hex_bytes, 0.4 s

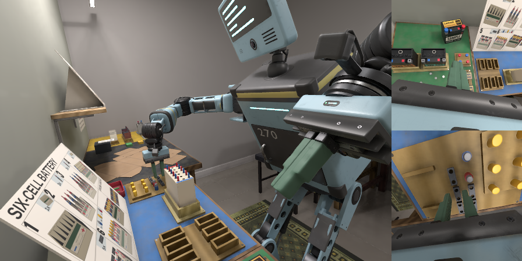R -206 368 801, 0 100 0, -90 0 -44, 24. L 97 124 207, -70 70 -15, -21 0 98, 0. Base. Camera 408, -2 22 98, 100 10 0

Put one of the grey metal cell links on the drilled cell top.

7FF802882800800800CD4800800800800800800FED800800800
